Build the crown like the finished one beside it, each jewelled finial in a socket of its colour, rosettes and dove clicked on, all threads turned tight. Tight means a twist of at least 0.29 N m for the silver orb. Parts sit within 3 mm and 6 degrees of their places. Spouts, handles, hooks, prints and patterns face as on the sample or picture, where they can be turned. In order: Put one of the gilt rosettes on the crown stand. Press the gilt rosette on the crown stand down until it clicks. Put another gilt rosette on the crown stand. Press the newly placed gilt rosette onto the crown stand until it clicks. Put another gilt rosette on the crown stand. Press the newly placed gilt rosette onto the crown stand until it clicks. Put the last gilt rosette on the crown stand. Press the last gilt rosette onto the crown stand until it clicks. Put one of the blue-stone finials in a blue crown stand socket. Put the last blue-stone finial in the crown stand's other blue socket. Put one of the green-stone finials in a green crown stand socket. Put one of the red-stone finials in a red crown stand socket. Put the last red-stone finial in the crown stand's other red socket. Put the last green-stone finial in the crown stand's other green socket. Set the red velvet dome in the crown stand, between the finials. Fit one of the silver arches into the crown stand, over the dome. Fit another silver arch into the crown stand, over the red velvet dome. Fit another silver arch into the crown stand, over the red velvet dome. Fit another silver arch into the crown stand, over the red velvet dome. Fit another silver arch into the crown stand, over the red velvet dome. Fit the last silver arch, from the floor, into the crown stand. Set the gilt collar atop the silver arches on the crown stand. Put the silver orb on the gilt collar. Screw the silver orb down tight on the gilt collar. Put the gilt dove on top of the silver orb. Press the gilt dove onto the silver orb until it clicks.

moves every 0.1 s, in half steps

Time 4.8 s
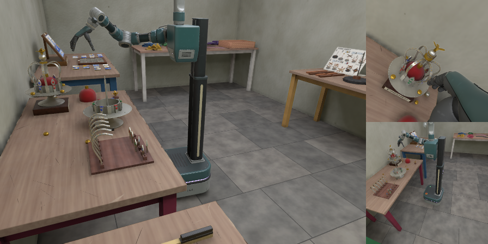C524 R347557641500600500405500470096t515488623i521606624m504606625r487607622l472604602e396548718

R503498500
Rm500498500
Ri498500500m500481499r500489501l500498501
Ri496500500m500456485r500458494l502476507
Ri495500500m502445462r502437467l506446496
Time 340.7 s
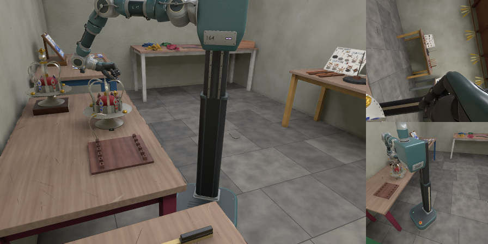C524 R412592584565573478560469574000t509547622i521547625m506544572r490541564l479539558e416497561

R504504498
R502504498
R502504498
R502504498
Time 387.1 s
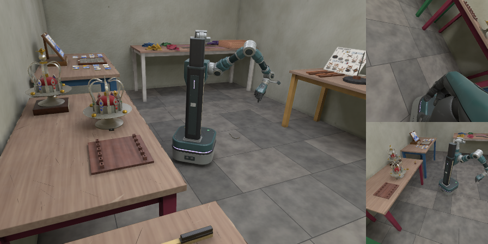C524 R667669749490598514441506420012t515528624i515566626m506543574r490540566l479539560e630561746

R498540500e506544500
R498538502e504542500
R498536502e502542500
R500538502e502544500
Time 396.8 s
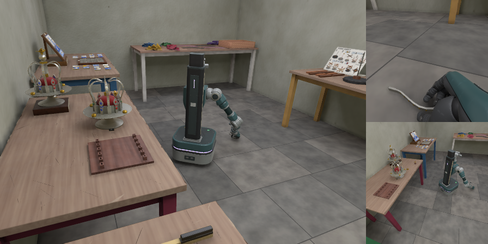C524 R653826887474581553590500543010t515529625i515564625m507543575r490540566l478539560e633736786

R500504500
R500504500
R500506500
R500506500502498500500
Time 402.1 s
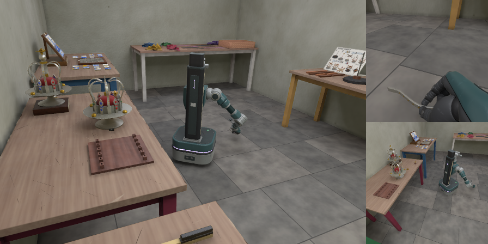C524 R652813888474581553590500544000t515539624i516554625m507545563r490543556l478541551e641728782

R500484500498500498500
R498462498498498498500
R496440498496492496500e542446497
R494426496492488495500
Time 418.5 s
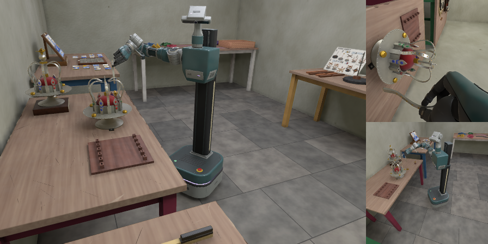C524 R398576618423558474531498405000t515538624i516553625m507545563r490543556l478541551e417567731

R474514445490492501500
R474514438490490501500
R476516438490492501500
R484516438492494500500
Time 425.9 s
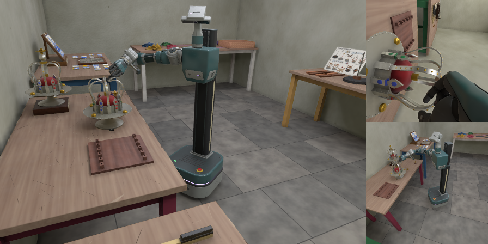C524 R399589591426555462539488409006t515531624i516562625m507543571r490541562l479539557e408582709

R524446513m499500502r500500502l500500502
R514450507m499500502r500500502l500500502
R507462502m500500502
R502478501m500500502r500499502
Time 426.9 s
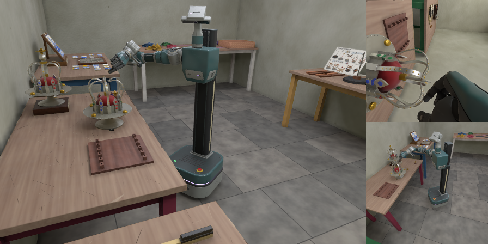C524 R401580592426555462539489409012t514529625i515566626m506544574r490540566l478539560e408580707

Rt500468501i499533500
Rt501464498i501534497
Rt501473496i501523496
hold
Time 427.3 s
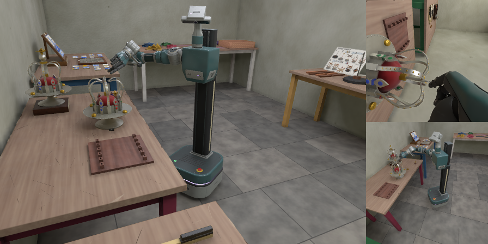C524 R401580592426555462539489409068t515491624i515604624m506544574r490540566l478539560e408580707

hold
hold
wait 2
R505496513503508487500t500504501i500499500
R505494528508516473500t500512502i500494502
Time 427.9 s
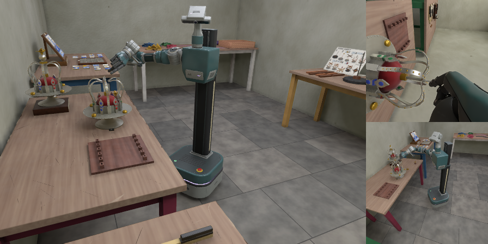C524 R401580593427559464536488408070t515489623i515605624m506544574r490540566l478539560e407580707

R505498536511522462500t500515501i500489502
R502508541513524453500t500514496i500485498
R498528540513526447500t500510491
R491548539513528443500i500491490
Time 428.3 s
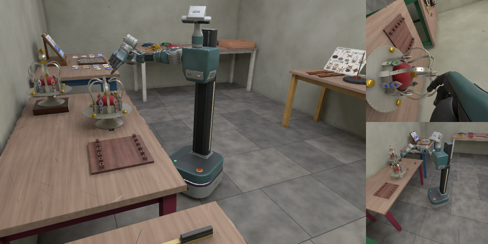C524 R402582601443579479519487403046t515506623i515590625m506544574r490540566l478539560e407578708

R487568538512528441500t499502495
R483584537510526442500t499503495i499496492
R476594535506526443500t500506497i500497501r500500499l501500499
R470598534504524443500t500502497i500499498r499500500l501500500
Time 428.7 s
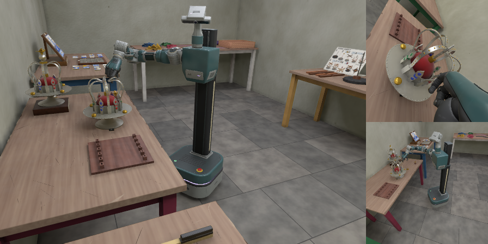C524 R399602610486599495491494401036t515512613i515582615m506544574r490540566l479539560e410577716

R467600533501520448500
R468602529499518457500
R471602524499514465500t500499500
R476602520499510473500
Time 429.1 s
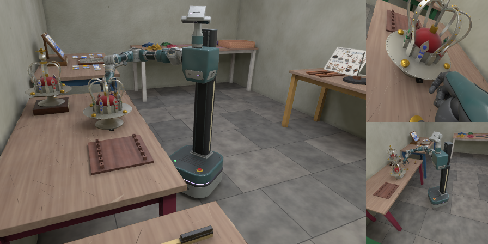C524 R393624617520598496477500403036t515512612i515582613m506544574r490540566l479539560e412577721

R483592515500506484500
R488576511
R496554507500502498500
R499534502
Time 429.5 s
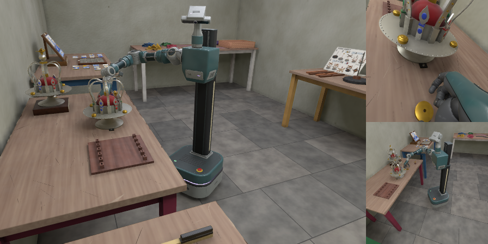C524 R390641619528596495474502404036t515512612i515582613m506544574r490540566l479539560e412580721

R500516500
R502504501500500500500
R502498501
hold
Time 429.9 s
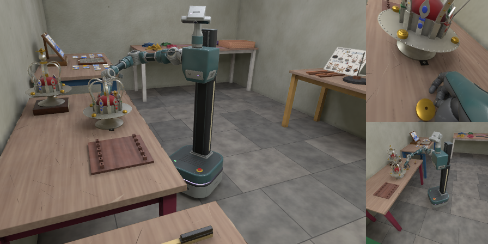C524 R390644619529596494474502404036t515512612i515582613m506544574r490540566l479539560e412581720

R502498500
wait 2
R501498498
hold
R504498499
R504498501
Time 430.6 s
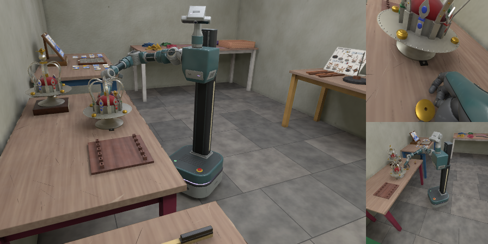C524 R390644619528596494474502404036t515512612i515582613m506544574r490540566l479539560e412581720

hold
R502504501
R500512502500500498500
R500516502
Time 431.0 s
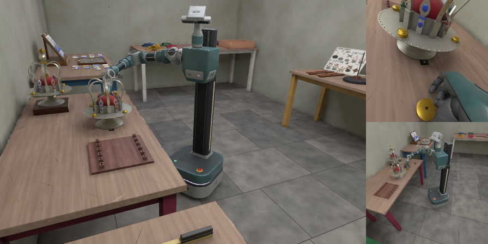C524 R390645619529596494474502404036t515512612i515582613m506544574r490540566l479539560e412582720

R502516501
R502510501
R502504500
hold
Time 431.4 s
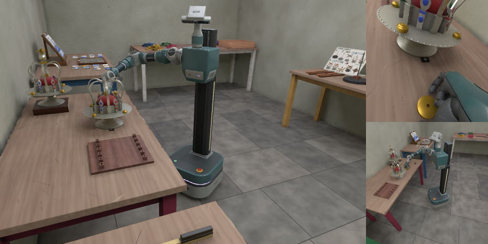C524 R390648619529595494474502404036t515512612i515582613m506544574r490540566l479539560e412583720

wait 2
Rt501505494i501496494
R502502501
R502504501i501496495
R502504500t500503500i500497499l500500499
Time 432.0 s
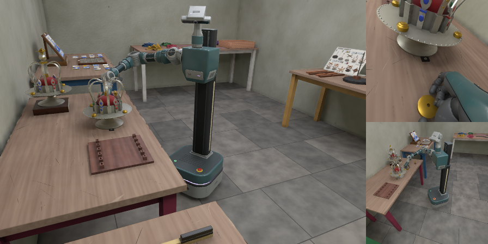C524 R390648619529595494474502404030t516516607i516578608m506544574r490540566l479539560e412583720

R502504500t500501500i500499500l500499500
R504504499
R504504501
R502504501
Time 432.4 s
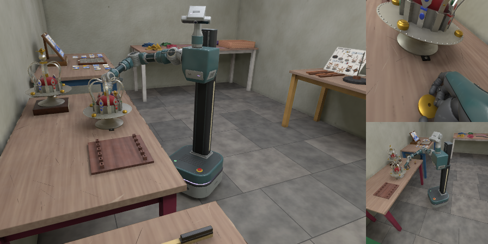C524 R390649619529595494474502404027t516518607i516576607m506544574r490540566l478539560e412583719

R502506500
R502508500
R502498500i499501501
hold
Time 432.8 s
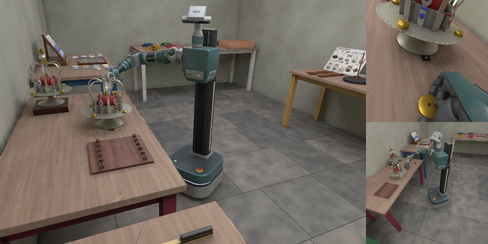C524 R390650619529595494474502404027t516517607i517576607m506544574r490540566l478539560e412584719

hold
R502500501
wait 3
R502502501
hold
Ri499502501
hold
hold
Rt501505500i501496501
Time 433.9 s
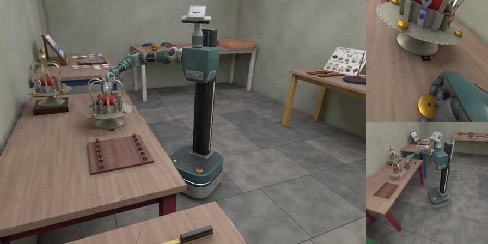C524 R390650619529595494474502404027t516518607i516576607m506544574r490540566l478539560e412584719

hold
Ri501495500
Rt500499499i500499499
Rt500502499i500496499m500500498r501500498l501501498
Rt500506498i500494498m500500497r501500497l501500497
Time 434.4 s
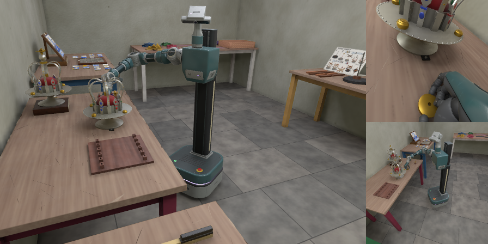C524 R389650619529595494474502404023t517520606i517573607m506544573r490540565l479539559e412584719

Rt500507498i501493498m500500497l501500497
Rt500507498i501493498m500500497r500500497l501500497
R502496501t500508498i501492498m500500497r500500497
R504490501m500500497l500500498
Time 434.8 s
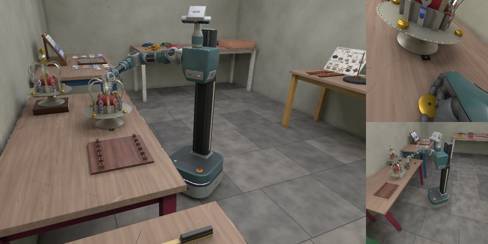C524 R390650619529595494474502404023t516521606i517573607m506544569r491540561l479539555e412584719

R504478499t501506499i501493499m500500497r500500497l500500498
R502468500t501504499i501496499m500500497l500500498
R502468500t500503499m500500497r499501498l500501498
R502474500t500504499m500500497
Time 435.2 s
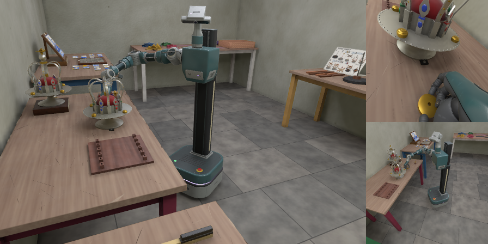C524 R390644619529595494474502404023t517521606i517573607m506544565r490540559l479540553e412582720

R502482500t500505499i500495499m500501498r500501498l500501499
Rt500506499i500494499m500501498r500501498l500501499
Rt500507498
Ri501493498r500501499l500501499
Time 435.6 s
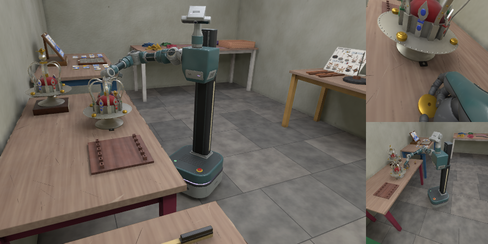C524 R390643619529595494474502404023t516521606i516573608m506545563r490541557l478541552e412581720

Rt500508498i501492497r500501499l500501499
R501482496t501509498i502491497
R499456488r499501499
R495430479500498500500i501491497
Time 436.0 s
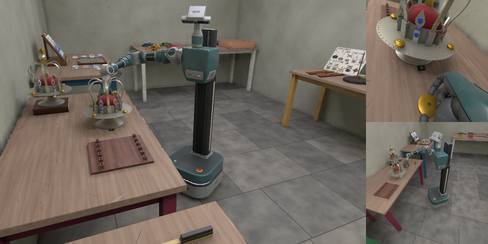C524 R389638618529595494474502404023t516521607i517573608m506545563r490542556l478542551e412581720

R493412471
R491398465500498500500
R491390463500498500500
R491388463500498500500
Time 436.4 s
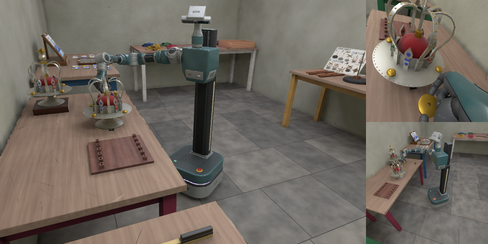C524 R387614610530595495476502403023t517521607i516573608m506545563r490542556l478542551e409583712

R492388461500498498500e481500433
R493390456500496498500e480490422
R494394450500496500500
R499404438500494500500
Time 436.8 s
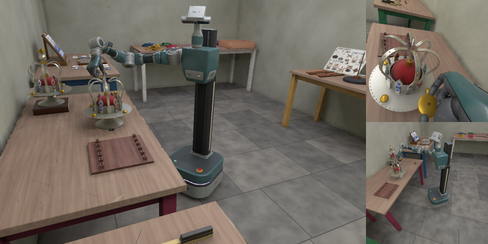C524 R385593601531595495478503403023t517521607i516573608m506545563r490542556l478542551e405581696

R507414428500494500500
R517426419500494500500
R529440412500492500500
R542454413500492498500
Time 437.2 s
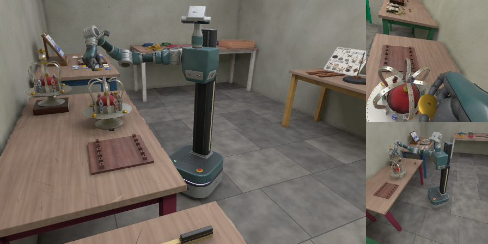C524 R389576581532595498484503401023t517521607i516573608m506545563r490542556l478542551e405575672

R551464417498492499500
R552472429498494500500
R548480445
R536486462500498500500
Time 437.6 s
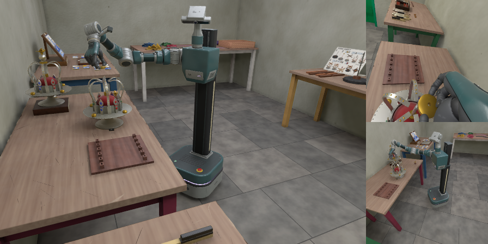C524 R398571568532595499488503401023t517521607i516573608m506545563r490542556l478542551e409570657

R525492477e506488484
R516494490e503496497
R508498498e501500496
Re501502498
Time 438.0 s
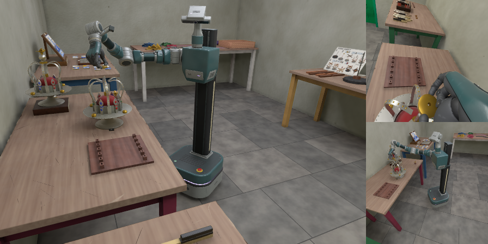C524 R401570565533595499489503401023t517521607i516573608m506545563r490542556l478542551e410569655

hold
R502498501
R502500501
R504510501
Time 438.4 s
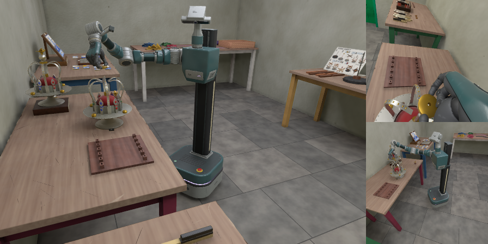C524 R401571565533595499489503401023t517521607i516573608m506545563r490542556l478542551e409569655

R504522501500500502500
R504528501502500501500
R504528501502500501500
R506526500502500501500
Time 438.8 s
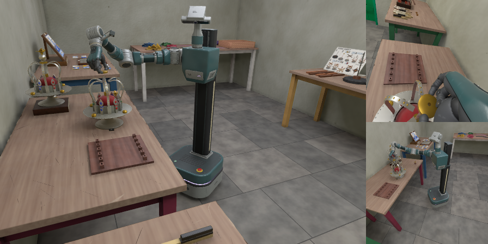C524 R402577565532595500488504401023t517521607i516573608m506545563r490542556l478542551e409572656

R504522501
R504514501500500502500
R502508501
hold
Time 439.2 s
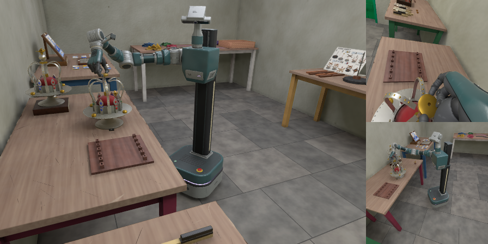C524 R402580565531595501488505401023t517521607i516573608m506545563r490542556l478542551e409574657

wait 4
R505496503
hold
hold
hold
R504500501
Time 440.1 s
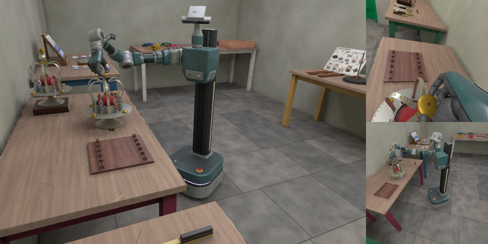C524 R402580565531595501488505401023t517521607i516573608m506545563r490542556l478542551e409574658

R504502501
R502504501
R502504501
R502504501
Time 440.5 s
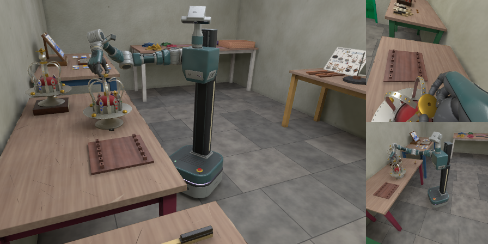C524 R402581565531595501488505401023t517521607i516573608m506545563r490542556l478542551e409575658

R504504499
R504504499
R504504501
R502506501
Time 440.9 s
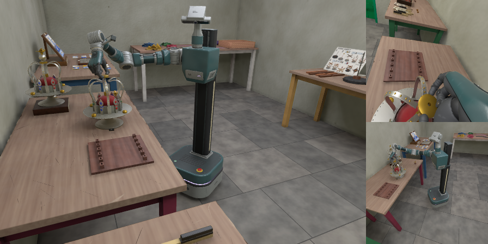C524 R402582565531595501488505401023t517521607i517573608m506545563r490542556l478542551e409576658

R502506501
R502504501
R504502501
R504502501
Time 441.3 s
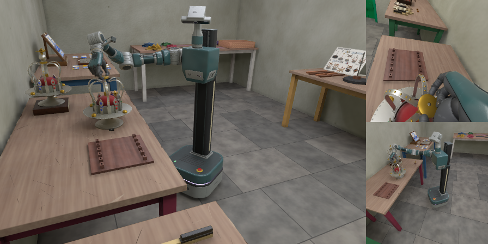C524 R402583565531595501488505401023t517521607i517573608m506545563r490542556l478542551e408577659

hold
hold
hold
R502502501
R502506501
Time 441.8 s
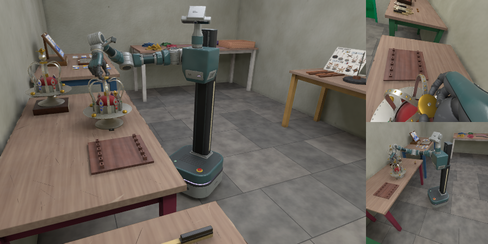C524 R402584565531595501488505401023t517521607i517573608m506545563r490542556l478542551e408577659

R504508501
R504510499
R502508500
R502506501
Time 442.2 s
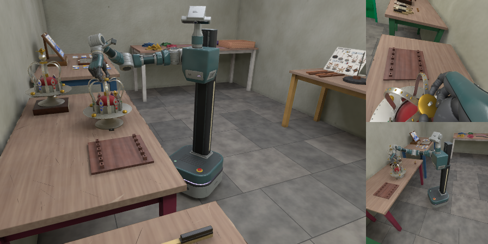C524 R402586565531595501488504401023t517521607i517573608m506545563r490542556l478542551e408578659

Rt499508498r500501500
hold
hold
Rt500504499i501496499
